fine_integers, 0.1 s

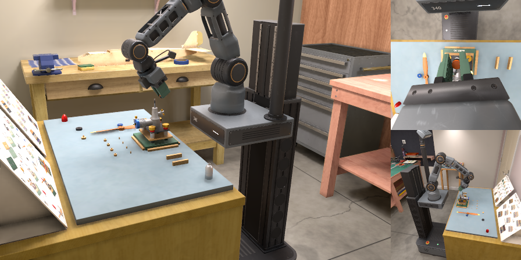R 361 43 208, -56 -9 -82, -16 99 0, 18. Base. Camera 854 1283 550, -42 -84 -34, -90 44 2
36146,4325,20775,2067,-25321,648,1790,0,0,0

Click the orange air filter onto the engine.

36230,4350,20686,2209,-27397,498,7,0,0,0
